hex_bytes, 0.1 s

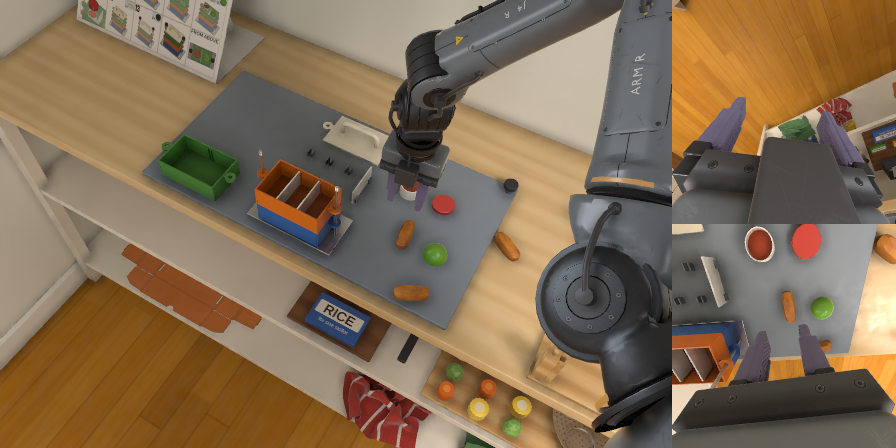R 138 809 621, -1 100 0, 91 0 -41, 38. L -17 903 -24, 0 100 0, -32 0 95, 94. Base. Camera 1794, 2 82 57, 100 -2 0

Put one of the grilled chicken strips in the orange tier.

8048248E080080080098B800800800800800800000800800800
